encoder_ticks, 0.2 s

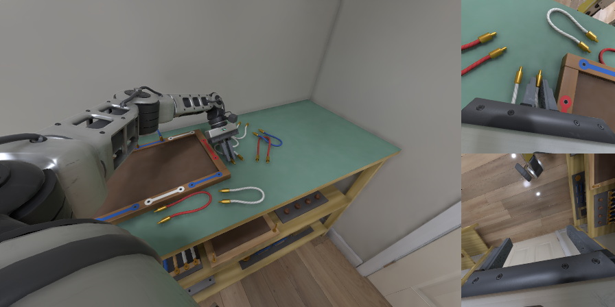R joints -3 135 6 132 -53 63 -109, 300 -290 1054, 0 0 -100, 56 83 0, 110. L joints 76 44 -97 43 -52 88 -119, 499 329 859, -22 -55 -81, -93 37 0, 11. Torso joints 419. Base. Head 35 41. Camera 109 49 1300, 61 44 -66, 58 -81 0
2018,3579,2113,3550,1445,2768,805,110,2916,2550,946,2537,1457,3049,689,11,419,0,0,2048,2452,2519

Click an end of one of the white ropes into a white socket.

2018,3579,2112,3551,1444,2766,805,110,2950,2564,912,2565,1477,3048,706,0,420,0,0,2048,2451,2519
